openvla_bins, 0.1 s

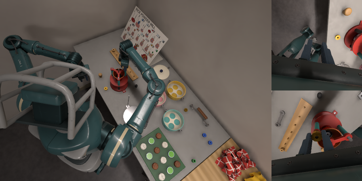R -71 -161 990, -8 43 90, -12 89 -44, 27. L -340 -74 933, -9 42 90, 95 -24 21, 25. Base. Camera 1020, 9 -43 -90

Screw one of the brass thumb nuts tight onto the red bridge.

128 128 128 125 145 164 0 128 128 128 128 128 128 58 128 128 128
